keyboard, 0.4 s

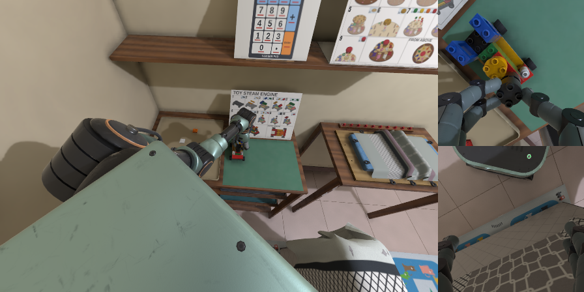R 274 997 -264, 0 100 0, 48 0 87, 126, tips 0 -75 146, 12 74 147, -12 74 147. L 112 758 511, -3 100 2, 68 4 -73, 22, tips 0 20 144, 12 -19 146, -12 -19 146. Base. Head 44 56. Camera 1685, 0 83 56, 100 0 0

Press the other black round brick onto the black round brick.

L> f4 w1 x14
